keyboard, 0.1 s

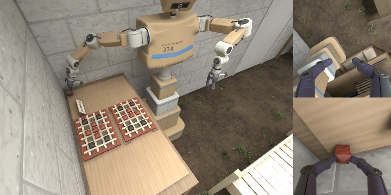R -622 868 878, -41 91 -4, 9 0 -100, 30, tips 0 -22 146, 0 24 146. L 464 741 804, 0 100 0, -2 0 -100, 45, tips 0 31 146, 0 -31 146. Base. Camera 1718, 1 73 69, 100 -1 0

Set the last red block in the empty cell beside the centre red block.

R> d1 r3 x16 thumb 0 2 0 index 0 -2 -1 L> x1
